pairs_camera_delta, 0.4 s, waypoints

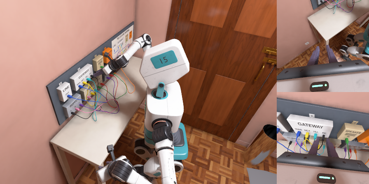R -293 -129 1352, -74 24 63, 41 -58 70, 31. L -162 357 919, -40 28 87, 80 -36 48, 31. Base. Camera 1117, 6 -75 -66

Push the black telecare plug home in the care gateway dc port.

R: position x=-27 y=+10 z=+29 rotation rx=+0.0 ry=+0.4 rz=+0.3 | L: position x=+0 y=+0 z=+0 rotation rx=-0.1 ry=+0.0 rz=+0.0 | base forward=+0 left=+0 turn_left=+0.0
